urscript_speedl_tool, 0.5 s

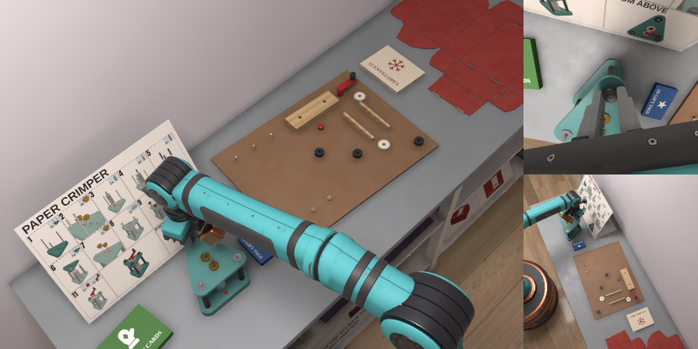R -249 1255 705, 0 100 -1, 35 0 94, 18. Camera 1403, -6 82 57, 100 7 0

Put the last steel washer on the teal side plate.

speedl(in_tool([0.000, 0.002, -0.005, 0.00, 0.00, 0.00]), a=5)
rq_move(225)
